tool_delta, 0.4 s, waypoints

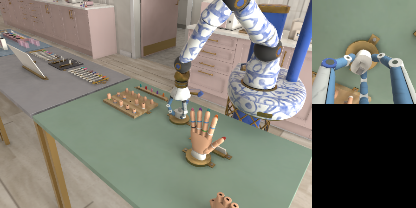R 123 582 953, 1 100 3, -64 3 -77, 42, tips 0 -32 147, 25 12 146, -24 13 146. Base. Camera 622, 1 49 87, 100 -2 0

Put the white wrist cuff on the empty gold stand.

R500499506500500500485t500521492i490486494m513484493 B500500500
